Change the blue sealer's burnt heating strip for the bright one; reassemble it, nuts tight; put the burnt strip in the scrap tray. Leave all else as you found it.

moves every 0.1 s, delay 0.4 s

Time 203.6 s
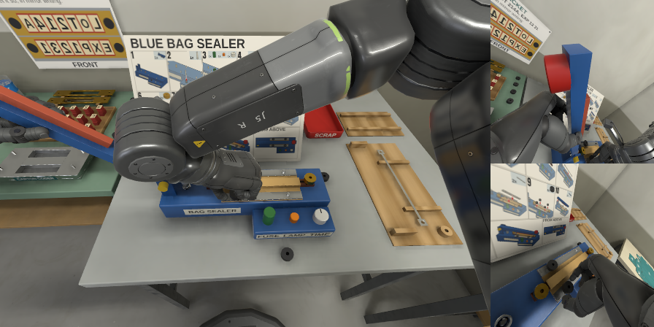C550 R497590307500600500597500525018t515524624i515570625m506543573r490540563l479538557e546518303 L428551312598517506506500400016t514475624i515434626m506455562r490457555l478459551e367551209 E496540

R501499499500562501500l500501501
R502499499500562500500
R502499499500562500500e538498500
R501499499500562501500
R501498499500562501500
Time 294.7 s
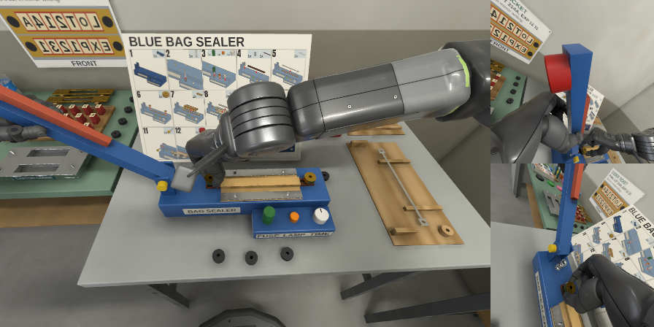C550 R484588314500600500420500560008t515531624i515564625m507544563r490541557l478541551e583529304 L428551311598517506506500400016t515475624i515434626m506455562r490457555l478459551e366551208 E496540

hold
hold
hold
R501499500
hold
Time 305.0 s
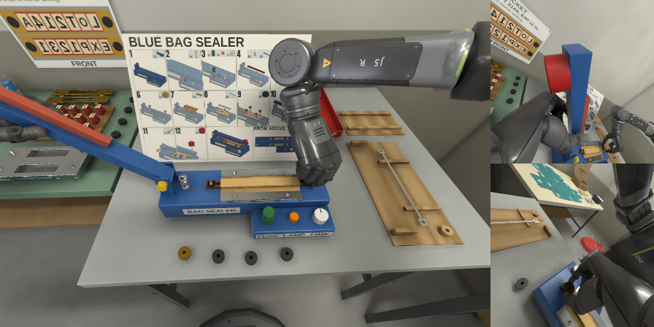C550 R536590317499600500557500418009t516529624i516563626m506544566r490541558l479540553e587526302 L428551311598517506506500400016t515475624i515434626m506455562r490457555l478459551e366551208 E496540

R501499499501437500500
R501499499501437501500e527495486
R500499499500437500500
R500499499500438500500
R500499499500439500500
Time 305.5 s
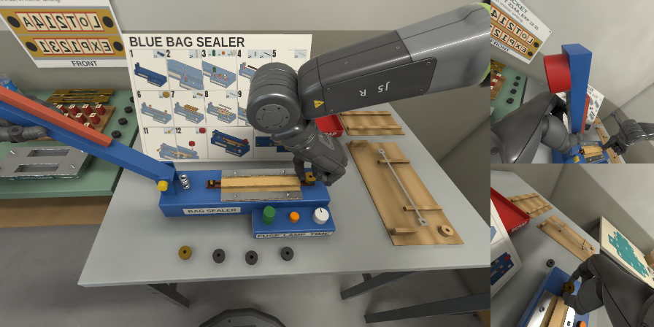C550 R537590317500600500599500515009t516530624i516564625m506544563r490542557l478542551e580512298 L428551311598517506506500400016t515475624i515434626m506455562r490457555l478459551e367551208 E496540

R501499498501438501500
R501499498501440501500
R501499498501446500500e548526463
R501499498501451500500
R501499498500455500500
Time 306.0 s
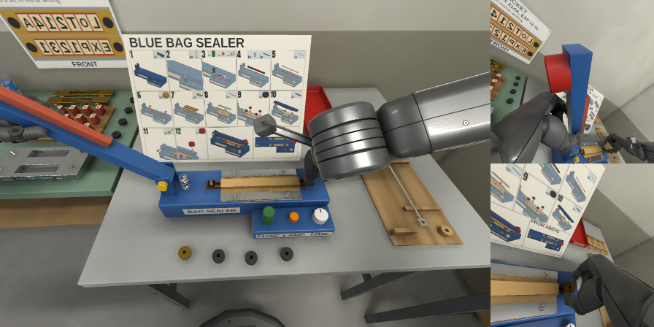C550 R537590317500600499530501596009t515530624i516564625m506545563r490542556l478542551e601514289 L428551311598517506506500400016t515475624i515434626m506455562r490457555l478459551e366551208 E496540

R501499499500459501500
R501499499500462501500
R501499499500473501500t502509498r500501499e505504494
R500499499500487500500
hold
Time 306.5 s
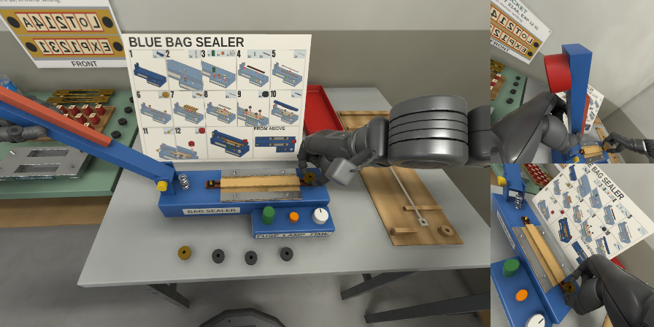C550 R536590317501600500437500577009t515530624i516564625m506545563r490542556l478542551e625529271 L428551311598517506506500400016t515475624i515434626m506455562r490457555l478459551e366551208 E496540

hold
R501498499t502509498i501490497
R501498499500502500500t501504499i500495499
R501498498500515500500t500499500i501500500e499503502
R501498498499530500500t500499500i501501500e498506507
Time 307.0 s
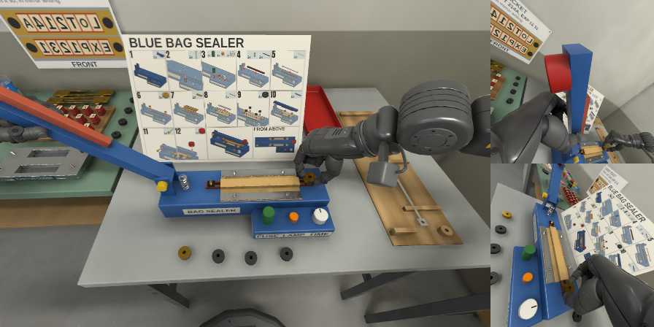C550 R536590317500600501420500560010t515529624i516563625m506545563r490543556l478542551e626530270 L428551311598517506506500400016t515475624i515434626m506455562r490457555l478459551e366551208 E496540

R501499499500538501500t500498500i500501500
R501499500500542500500t500497500i500501500
R500499499500547500500t500496500i500503500e472479529
R500499499500551500500
R500499500500556500500t500499500e450472539
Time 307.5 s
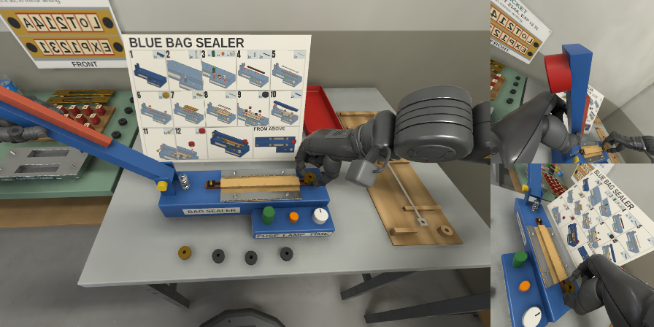C550 R537590317500600500445500584012t515528624i516566626m506545563r490543556l478542551e625531272 L428551312598517506506500400016t515475624i515434626m506455562r490457555l478459551e366551208 E496540

R501500500499561500500t500499500m500499504r500499502l500499501
R501500500499564500500i499501500m500500506r500498506l501497503e439480535
R501499499499563500500m500500506r500499504l500498504e445484526
R501499498499563500500m500500506r500498504l501498506e449482517
R501500498499562500500m500500502r500499505e457485511
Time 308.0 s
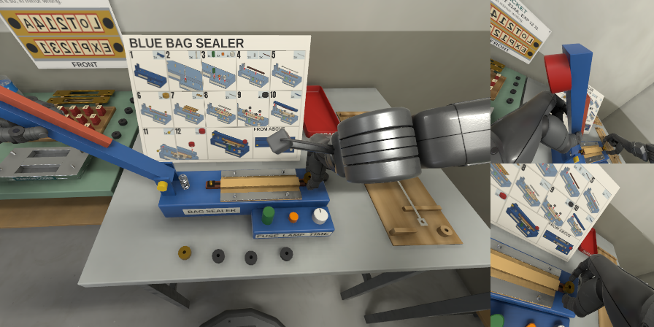C550 R537589317500600500536500593017t515525624i516569626m506544564r490542556l478542551e604519289 L428551311598517506506500400016t515475624i515434626m506455562r490457555l478459551e366551208 E496540

R501499499500562499500m500500502l501500504
R501499499500562500500m500500502r500501503e480504509
R502499500499563500500r500500502l500500502
R502499500500563501500m500500502r500500501
R501500499500563501500m500500502e508507501
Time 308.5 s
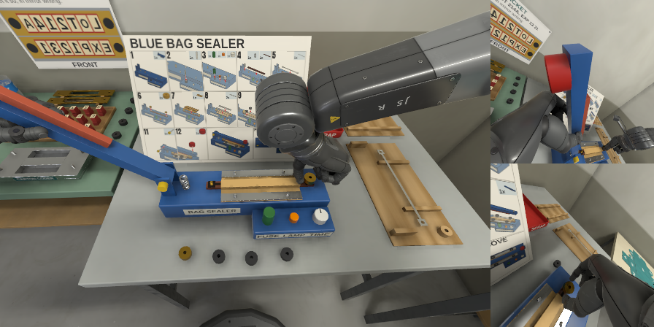C550 R537590317500600500600500508018t515524624i515570626m506544571r490540564l479539558e581513298 L428551312598517506506500400016t515475624i515434626m506455562r490457555l478459551e366551208 E496540

R501500498500562500500
R501499499500562500500
R501499499500561501500
R502499499500562501500e540510486
R502499499500562501500e548514480
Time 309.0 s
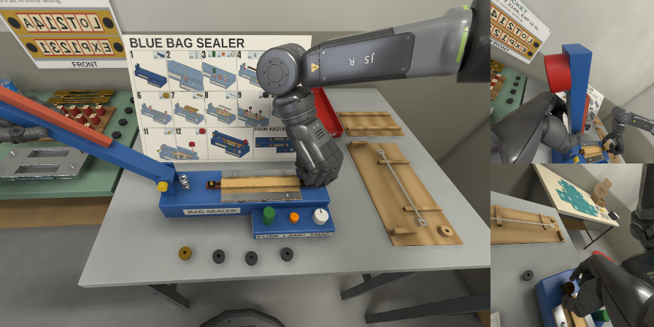C550 R537590317500600500559500419017t515524624i515570626m506544574r490540566l478539560e581516300 L428551311598517506506500400016t515475624i515434626m506455562r490457555l478459551e366551208 E496540

R501499498500561501500
R501499498500562501500e550513468
R501498498500562501500
R501498499501561501500
R500498499501557500500
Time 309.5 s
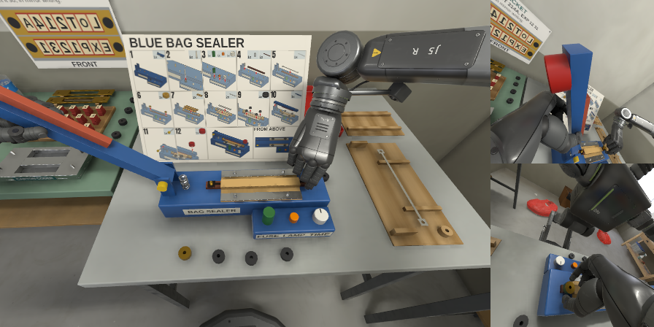C550 R537590317500600500444500417017t515524624i515570626m506544574r490540566l478539560e603521291 L428551311598517506506500400016t515475624i515434626m506455562r490457555l478459551e366551208 E496540

R499499498500552501500
R499498498500532502500
R500498499500512501500
R501499500500502500500
hold
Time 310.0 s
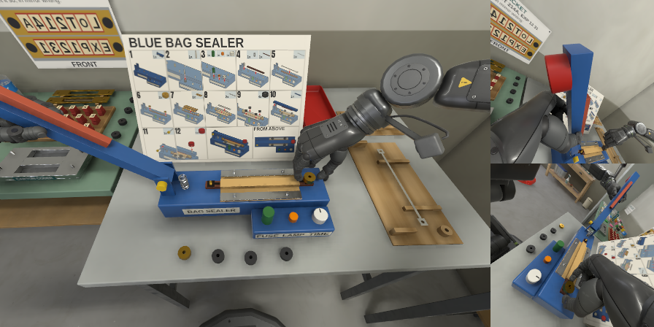C550 R537590317501600500400501499017t515524624i515570626m506544574r490540566l478539560e618521276 L428551311598517506506500400016t515475624i515434626m506455562r490457555l478459551e366551208 E496540

Rt500501501i500496500
R501500499t500504501i500494500
Rt500504500i500494500e501503501
R501500499t500506500i500494500
R501499499500497500500t500505500e503508502
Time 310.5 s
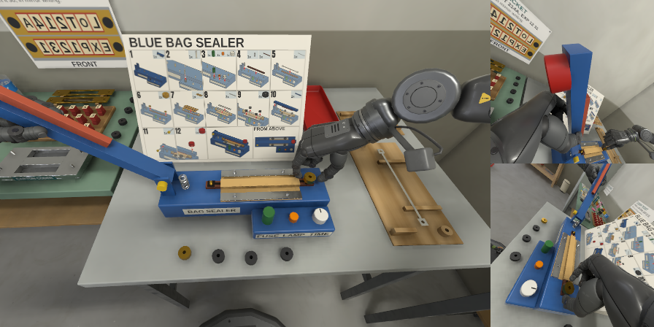C550 R536589317500600500402500518017t515524624i515570626m506544574r490540566l478539560e620517271 L428551311598517506506500400016t515475624i515434626m506455562r490457555l478459551e366551208 E496540

R501500499500480499500t500501500i500497499
R502500499500461499500t501505498i501493498m500500499l501500499
R501500500500447500500t501508497i502488496m500500497r500500497l501500497
R501500500500442500500t500510497i502486496
R501499499500439500500m500500497r500500497l501500497
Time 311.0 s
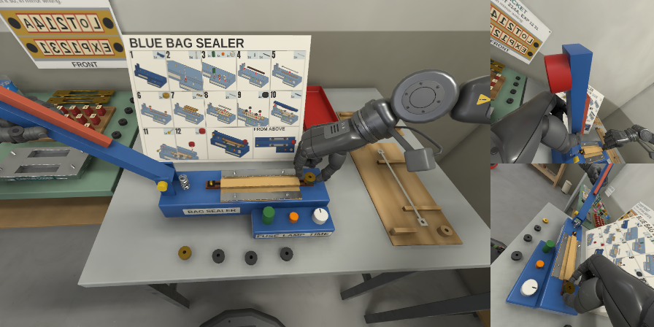C550 R537590317500600500400500508010t515529625i515564626m507544574r490540566l478539560e620521274 L428551311598517506506500400016t515475624i515434626m506455562r490457555l478459551e366551209 E496540

R501499499500438500500i502486496m500500497r500500497l501501497e458501537
R501499499500437500500m500500497
R501499499501437500500t499510497i502487496m500500497r500500497l500500498e455494527
R501500499501438499500m500500497r500501497l500500498
R502499500501438499500e462494517
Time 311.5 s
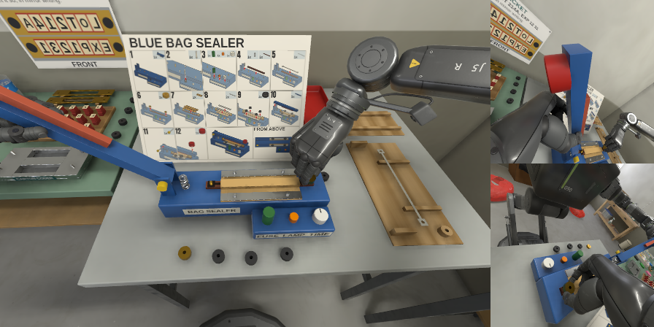C550 R536590317500600500443500418009t516530624i515563626m507544571r490540562l479539556e606527292 L428551311598517506506500400016t515475624i515434626m506455562r490457555l478459551e366551208 E496540

R501499500501438499500m500500497r500501498l500501498e467489510
R501499500501437499500e468477503
R501499500501437499500m500500497r500501498e473467495
R501499499501437500500e483471492
R501499499501438500500m500501498r499501499l500501499
